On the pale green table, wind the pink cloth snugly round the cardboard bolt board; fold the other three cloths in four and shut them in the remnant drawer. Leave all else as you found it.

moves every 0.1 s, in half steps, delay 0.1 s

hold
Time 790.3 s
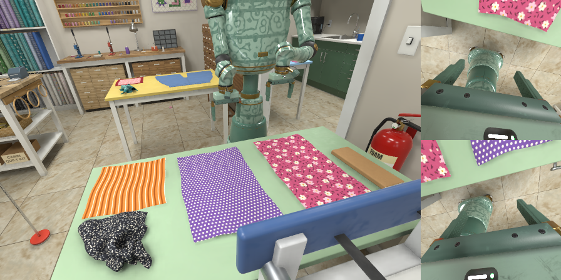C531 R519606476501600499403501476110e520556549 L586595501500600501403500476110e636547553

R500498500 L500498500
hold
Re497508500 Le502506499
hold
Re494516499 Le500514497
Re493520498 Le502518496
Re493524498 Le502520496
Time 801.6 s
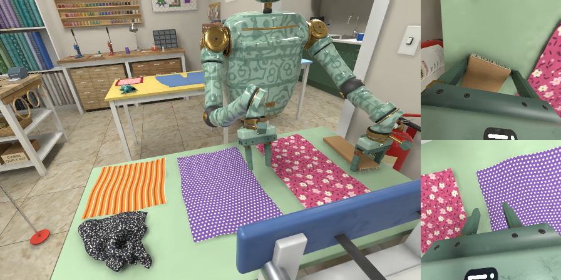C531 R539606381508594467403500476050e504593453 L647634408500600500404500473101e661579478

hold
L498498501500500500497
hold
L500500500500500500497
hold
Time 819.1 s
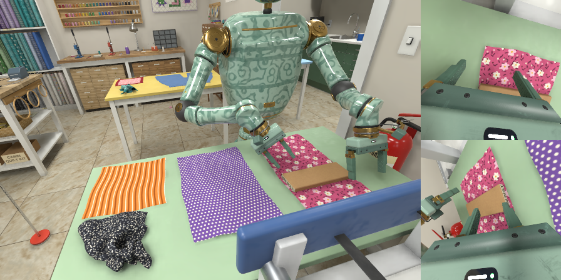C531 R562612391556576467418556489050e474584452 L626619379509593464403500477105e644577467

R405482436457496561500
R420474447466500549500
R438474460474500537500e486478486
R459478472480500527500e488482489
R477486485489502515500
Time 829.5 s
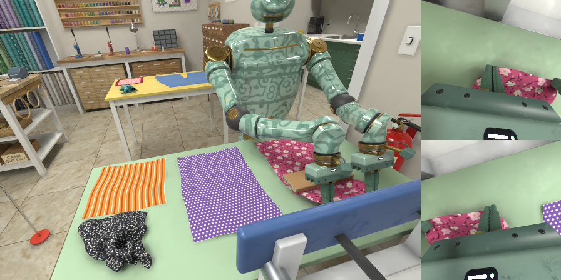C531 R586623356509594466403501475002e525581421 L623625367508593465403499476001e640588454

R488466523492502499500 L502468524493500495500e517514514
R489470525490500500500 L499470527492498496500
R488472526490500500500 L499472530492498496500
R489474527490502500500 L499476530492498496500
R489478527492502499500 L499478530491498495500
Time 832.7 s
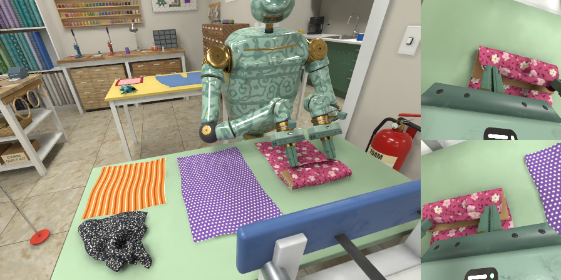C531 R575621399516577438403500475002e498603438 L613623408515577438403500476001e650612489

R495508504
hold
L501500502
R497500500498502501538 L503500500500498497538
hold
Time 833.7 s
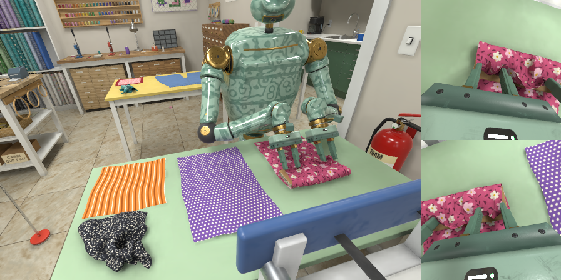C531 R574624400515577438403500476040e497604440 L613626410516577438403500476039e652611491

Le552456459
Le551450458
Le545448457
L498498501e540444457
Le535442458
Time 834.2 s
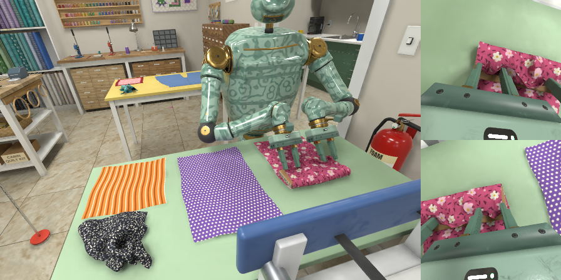C531 R574624400515577438403500476040e497604440 L613626410516576437403500475039e665599480

L501498502e529448466
R496498501 L505498503e518472485
R493498504 L506498508e511492501
R491496505 L505496509
R489492509 L505494512
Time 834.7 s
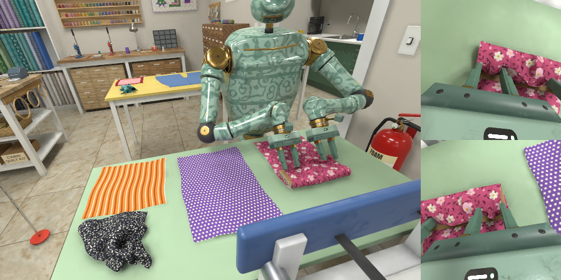C531 R574624400515577438403500476040e496604440 L614626411516577438403500475039e671589474

R489488515506500501500 L504488517506500501500
R486480517510500502500e505504503 L501480523510500502500
R484468518514500504500e514506504 L499468521513500503500
R483462514518502506500e526508507 L498462517517500504500
R478462505524502506500e533504499 L499460508524500506500
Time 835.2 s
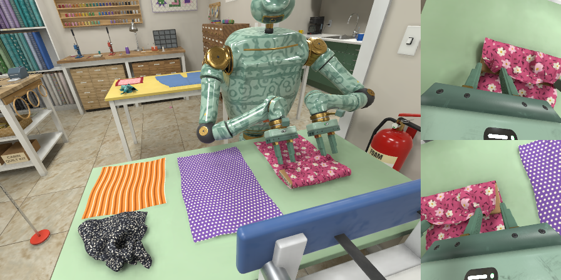C531 R570620404514581443403500476040e496606441 L614621416515581443403500476039e673588474

R475460495529500507500e519480469 L500460500530500509500
R472458482532498507500e486434423 L501458492532500507500
R472462479528500505500e465412414 L501462489528500505500
R480478488517502504500e475442451 L501480494515500503500
Re493480485
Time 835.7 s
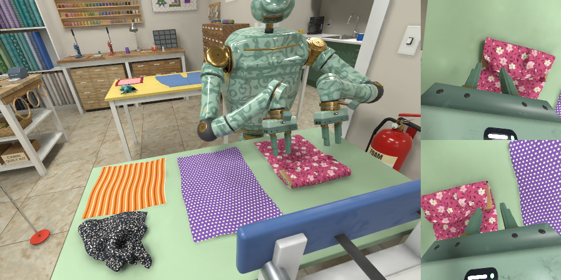C531 R563609402509593465403500475040e496595430 L615611415509593465403500476039e673578465

hold
hold
R529520497507500502480e522494489 L493520488508500504480
R559540496515500503500e544486481 L488538476517500504500
R560544494518500503500e544484481 L489544478518500503500
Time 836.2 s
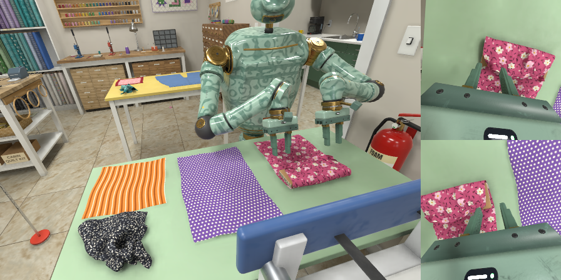C531 R565610402507595469403500476035e497592427 L614612414508595469403500476038e672578464

R547540497517500504500e534484485 L490542485517500504500
R528538503513500503500e519490492 L492538494513500503500
R514538504508500501500e508506504 L496538498507500502500
R504536505 L498536501504500502500
R501532504 L500532503
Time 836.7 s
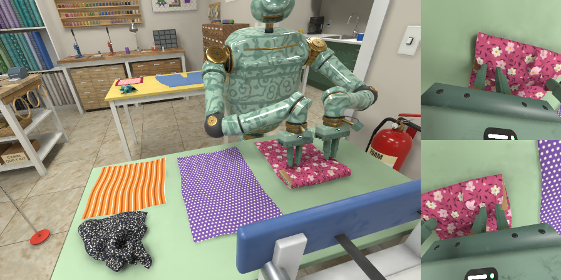C531 R576622401503598483403499476020e505589424 L612624410505598483403500476019e665583463

R497524505 L501524504
R494518505 L505518506
R488510502 L511510507
R483504501 L516506510
R479502499 L520506512
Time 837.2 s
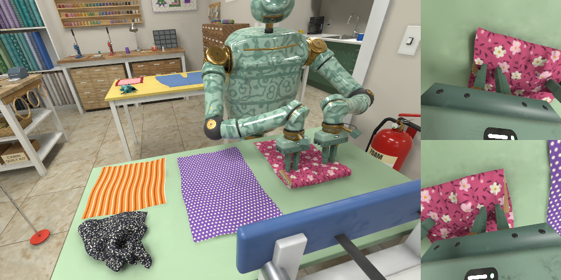C531 R574628402504598483403500476020e504593427 L613629411504598483403500476019e666587466

R476502499 L523506512
R476502499 L525506511
R475502498 L526506512
R476502499 L526506512
R477500498 L523504509
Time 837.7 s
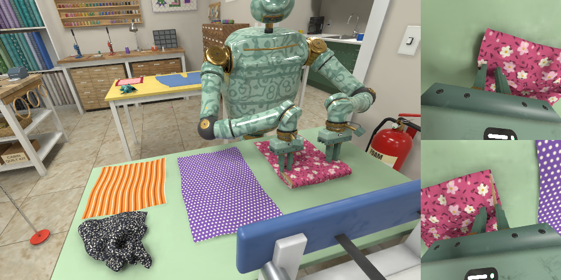C531 R568628402505598483403500476020e498593428 L618629414504598483403500476019e670586470

R483490498 L519494507
R485478497e491490495 L515482506
R486466496 L507468502
R485454494 L499454498
R483442488 L492442494e500470474
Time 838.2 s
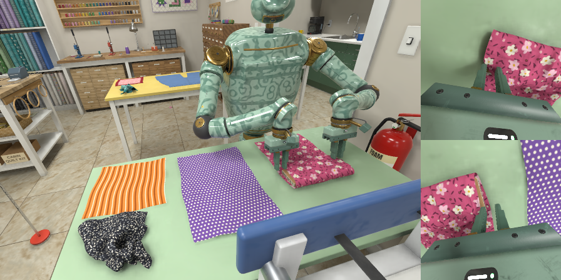C531 R564624401504598483403500476020e494591427 L622626415504598483403500476019e674583471

R486436486 L487436490
R491458492 L491458495
L497486500
hold
hold
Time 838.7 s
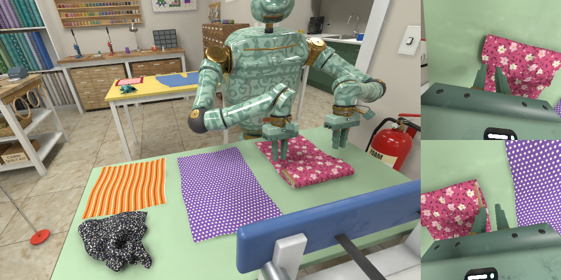C531 R560612399504598483403500476020e491582421 L620614414505598483403500476019e674576466

R498498494501488502540 L493498495502514499540
R494494489503474503500 L487500490503528497540
R493494488504470505500e503506503 L483502488505534496540
R493496488504470505500e504506502 L481502490505534496540
R495496488504470505500e499494496 L484500490505534496540
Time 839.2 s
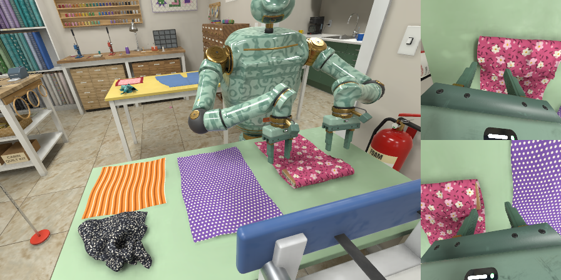C531 R559612396504599486409498459060e491582421 L617614412503599485400503496074e671577464

R495494488503470503500e494484492 L484502490505534496521
R495494488501470504500 L485502491503532497500
R494496489502470506500 L485504491504532499500
R495494488504470505500 L485504491506532498500
R495494488503470503500 L485504491505532496500e477510491
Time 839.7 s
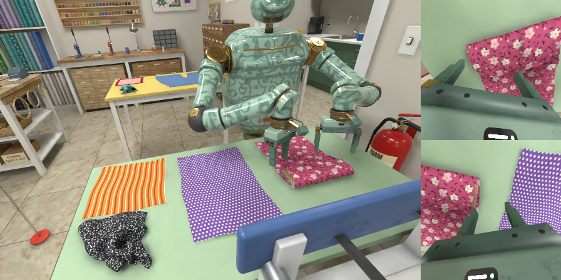C531 R558610393503599490425496434060e491580420 L613615409501599489404504528110e666579460

R497494490503470503500 L486504493505534496500
R500494490503470503500e502486490 L486506496505534496500
R502494490503470503500 L486504493503532497500
R501496492501472502500 L486504493503530497500
R504494492502470496500 L486504493503530497500
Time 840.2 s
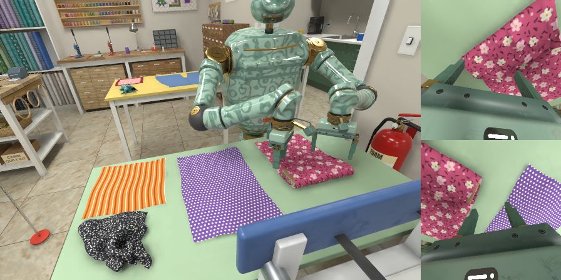C531 R558609389503600493448496415060e492578418 L609617407502600493418505557110e661580458

R504494492504468492500 L488506495502528499500
R504494492505468491500 L488508495503528500500
R505494493505470491500 L488508495503528500500e479514499
R506494492504470489500e501500502 L488508495503528500500e477514501
R506494492502468490500 L488510495503528500500
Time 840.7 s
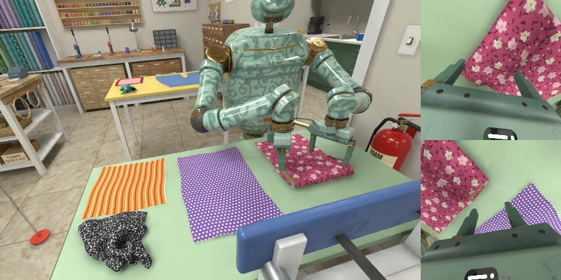C531 R559608387512599500475503403060e493580419 L606619405500600496437504578110e656583456

R505494493502468490500 L489510496502528499500
R505494493505468491500 L489510496502528499500
R505492493505468491500 L489512496503528500500
R503492495504468489500 L489512496503528500500
R503492495504468489500 L489512496502528499500
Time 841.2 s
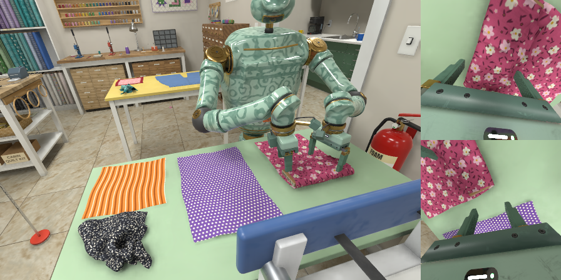C531 R561606385520598509507507400060e495580419 L603622403500600499461501592110e651585456

R503494495504472492500 L492512496502526499500
R502496496501484494500 L494506499502516499500
R500498500500494497500 L498502501500506500500
hold
L500498500
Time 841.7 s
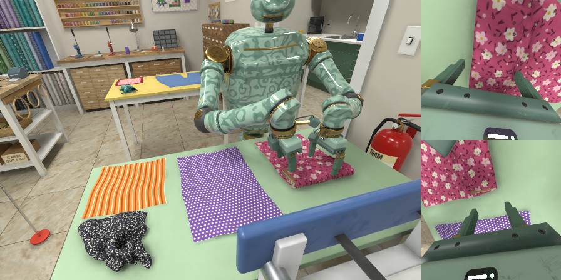C531 R561605384524596515524509403060e497580419 L601625403500600500476500597110e647587456

L500500500e494506502
L498510501
L500522503
L500528503
L500528503
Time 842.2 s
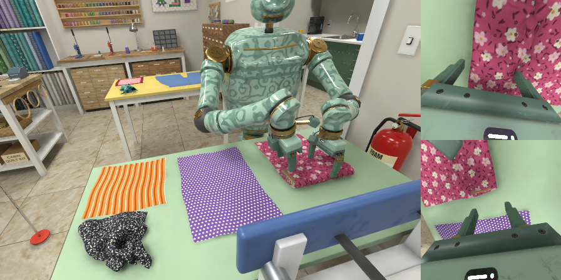C531 R561605384523596514524509403060e497580419 L601628403500600500476500597110e646589457

L500528503
R500498500 L500526503
L498516501
hold
hold
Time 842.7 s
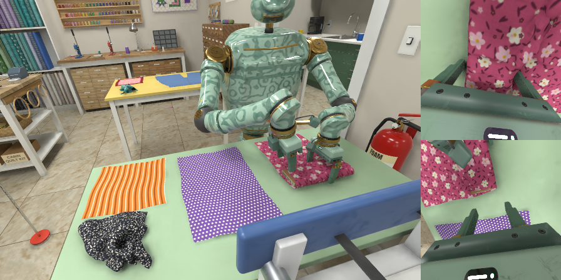C531 R561605384523596514524509403060e497580419 L601634403500600500476500597110e645592459

L501498502
hold
hold
L500498500500500500497
hold
L498500501500500500497
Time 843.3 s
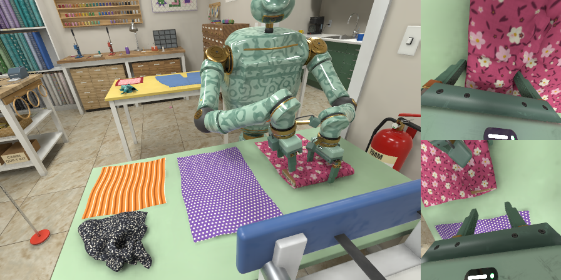C531 R561605384523596514524509403060e497580419 L601634403500600500476500597107e645592459

L500500503
L501500502500500500497
hold
L498498501500500500497
L498498501
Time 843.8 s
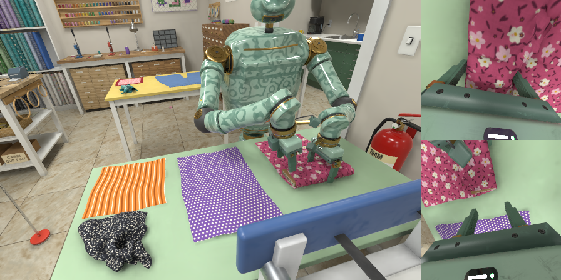C531 R561605384523596514524509403060e497580419 L601634403500600500476500597097e645592459

L500498500500500500497
hold
L500500500500500500497
hold
L500498503500500500497
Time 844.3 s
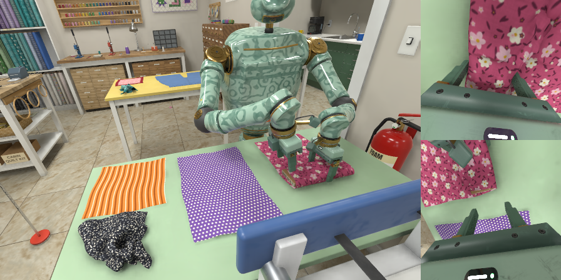C531 R561605384523596514524509403060e497580419 L601634403500600500476500597092e645592459

L500498503
L501500502500500500497
L500500500
L500500500500500500497
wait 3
L500492500489500496500
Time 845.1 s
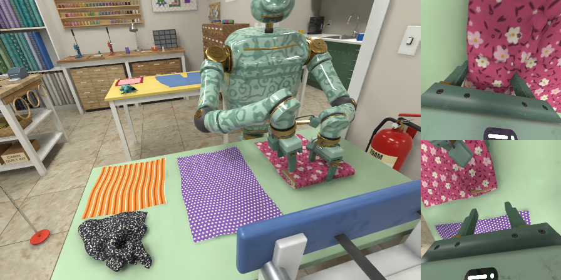C531 R561605384523596514524509403060e497580419 L601634403500600500476500597087e645592459

L500486500479500494500
L500484500475500495500
L500482500475500495500
L500482500476500494500e507516518
L498484501476500494500
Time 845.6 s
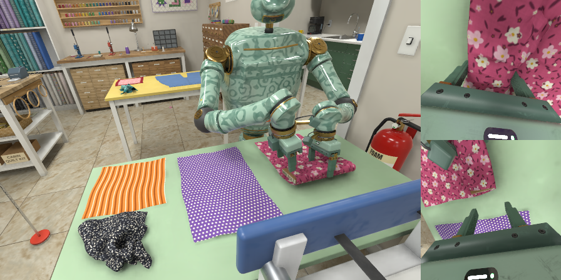C531 R561605384524596514524509403060e497580419 L601631403504598482476518595087e648594462

L500484500475500495500
L500484500475500495500
L498484501476500494500
L500486503478500495500
L500486503478500495500
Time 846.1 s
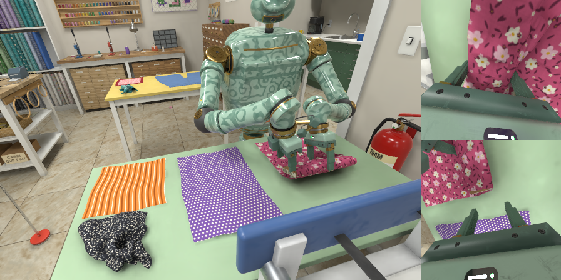C531 R561605384523596514524509403060e497580419 L601627403510591460478541588087e650598467

L500484503476500494500
L500484503475500495500
L498488504476500494500
L498492504476500494500
L498492504475500495500
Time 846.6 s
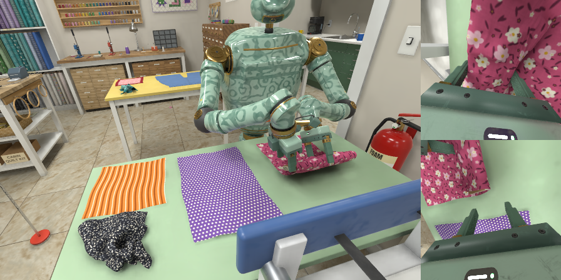C531 R561605384523596514524509403060e497580419 L601623403515579441481561577087e653600471

L501492504475500495500
L499494506476502494500
L498494504476502494500
L498494504478500495500
L498496504486500496500
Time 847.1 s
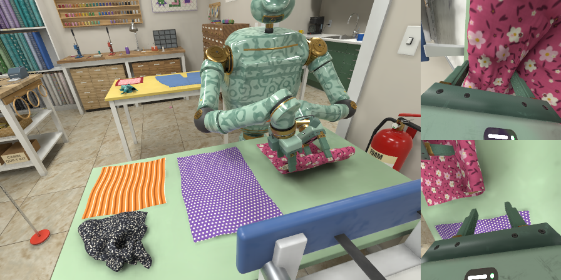C531 R561605384523596514524509403060e497580419 L601621404518562424485578560087e656601474

hold
hold
hold
R531498506513500503500
R559498511526500507500
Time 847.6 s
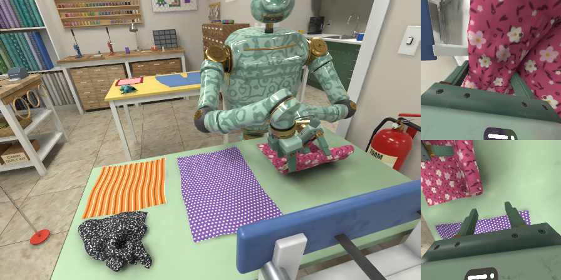C531 R562605384523596516524510403060e497580419 L600621405519557420487582556087e656601475

R568498514530500509500
R562498516529500507500
R554498518529500507500
R550496516529500507500
R544496516529500507500
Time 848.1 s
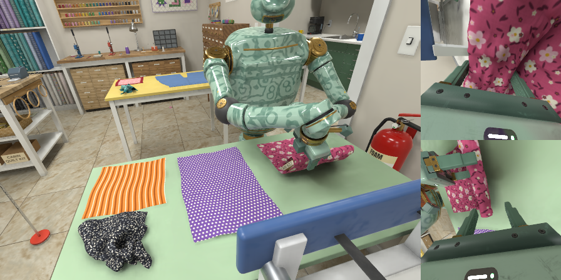C531 R579605388516589543522539411060e516570414 L600621405519557420487582556087e656601475

R536496515528500505500
R530498514521502503500
R524504514511502504500
R520512515504500502500
R518520519
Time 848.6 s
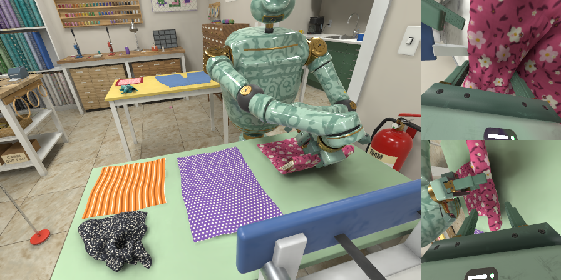C531 R588605392512579560520557420060e535561415 L600621405519557420487582556087e656601475

R513528523
R509530526
R506534529
R500534528
R500522518
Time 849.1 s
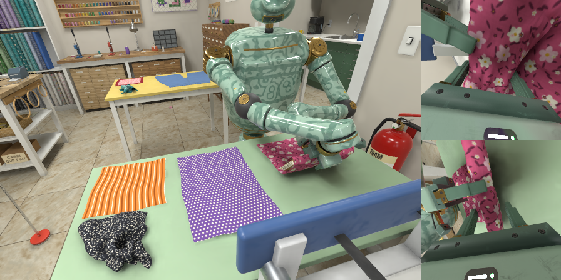C531 R591614399512579560520557420060e534568417 L600621405519557420487582556087e656601475

hold
hold
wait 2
R498498501500500500497
hold
R500500500500500500497
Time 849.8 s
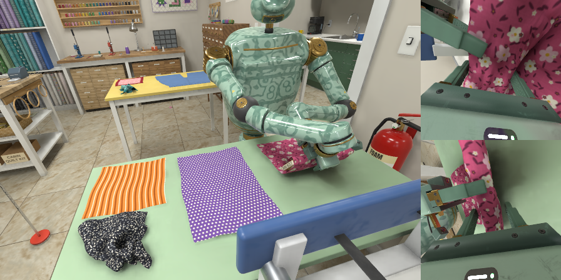C531 R591615400512579560520557420058e532571418 L600621405519557420487582556087e656601475

R500500500500500500497
R501498502500500500497
R498498501500500500497
R498498501500500500497
R498500501500500500497
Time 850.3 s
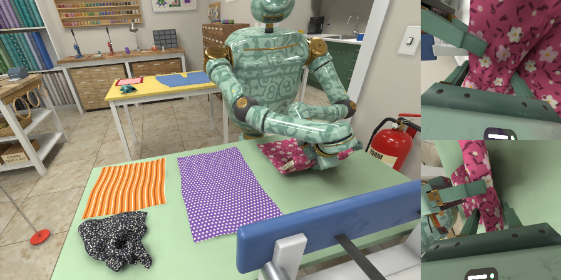C531 R591615400512579560520557420051e532571418 L600621405519557420487582556087e656601475

R501500502500500500497
R501498502500500500497
R500498500500500500497
R498498501500500500497
R498498501500500500497
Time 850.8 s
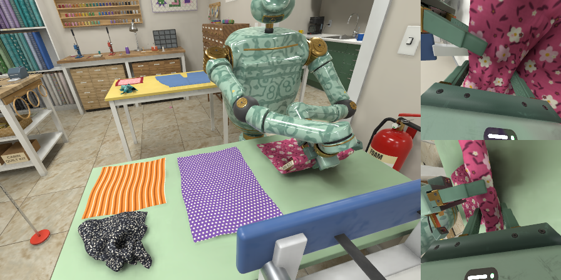C531 R591615400512579560520557420043e532571418 L600621405519557420487582556087e656601475

R500500500500500500497
R500500500500500500497
R501498502500500500497
R498498501500500500497
R498500501500500500497
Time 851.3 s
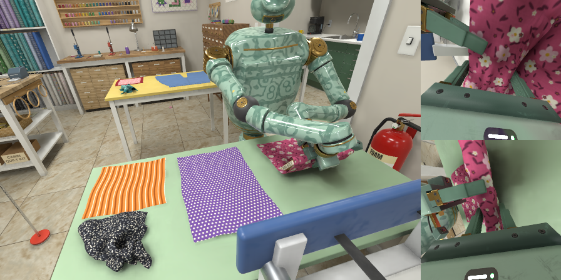C531 R591615400512579560520557421036e532571418 L600621405519557420487582556087e656601475

R500500500500500500497
R501498502500500500497
R500498503500500500497
R498500501500500500497
R500500500500500500497
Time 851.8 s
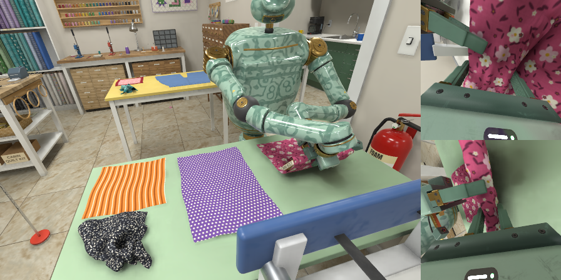C531 R591615400512579560520558421028e532571418 L600621405519557420487582556087e656601475

R500498500500500500497
R500498500500500500497
R498498501497500500497
hold
R500500500500500500497
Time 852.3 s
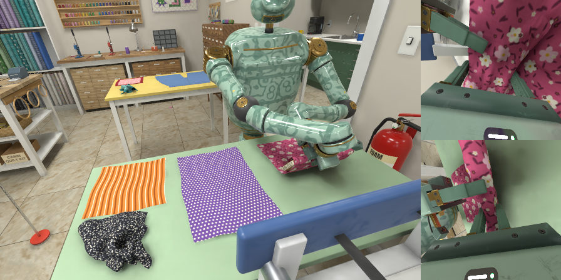C531 R591615400512579560520557420023e532571418 L600621405519557420486582555087e656601475

hold
R500498500500500500497
hold
R498500501500500500497
hold
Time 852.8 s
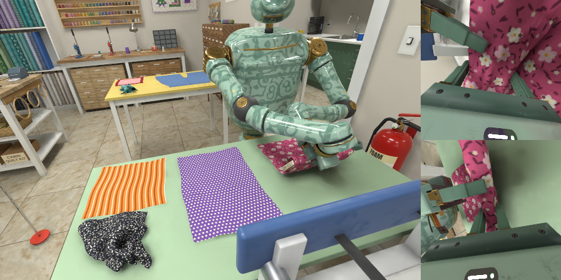C531 R591615400512579560520557421022e532571418 L600621405519557420487582555087e656601475

hold
hold
L500498500498500501515
hold
hold
hold
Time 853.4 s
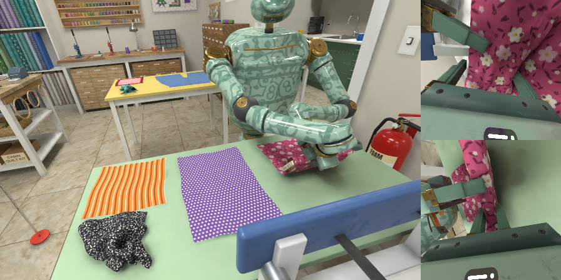C531 R591616400512579560520558421022e532571418 L600621404519557420486582555102e657601475

L497494513
L493482532
L490474542500498500500
L492474535e486514511
L499478524504500502500
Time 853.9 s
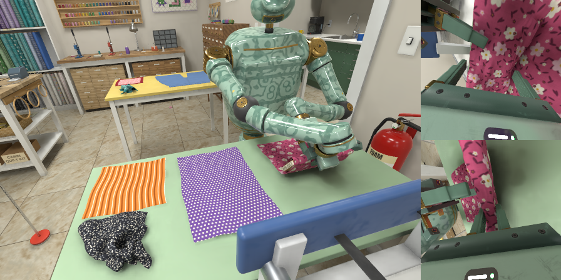C531 R591615400512579560520557421022e532571418 L599617411519557420486582555102e655604478

L514484517511504504500
L540490514515506506500
R501498502 L567492518518506509500
L580492522519504510500
L580492522519504510500e589450533
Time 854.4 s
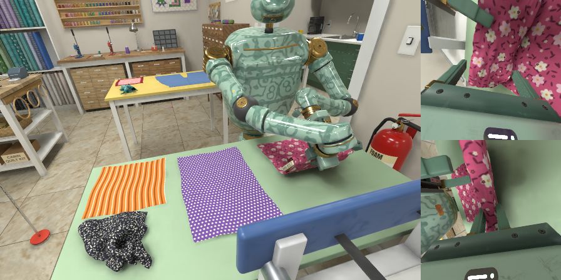C531 R591615400512579560520557421022e532571418 L610614416512568427484574566102e663602482

L572494518521506513500e585442531
L562496516526506515500
L553496513526506515500
L547496510527506517500
L546496509528504515500
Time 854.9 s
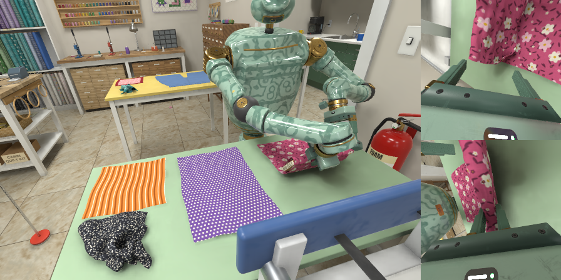C531 R591615400512579560520557421022e532571418 L628612421498583444479554581102e684588491

L544496506527504517500
L541496505527506517500
L537496503527506517500
L525496502521504513500
L511498501
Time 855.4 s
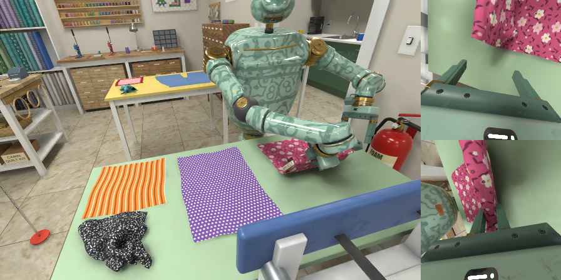C531 R591615400512579560520557421022e532571418 L639611422482593467477529593102e692577495

hold
hold
R500496500487500497500
R500492500478500495500e464526501
R497492500476500494500
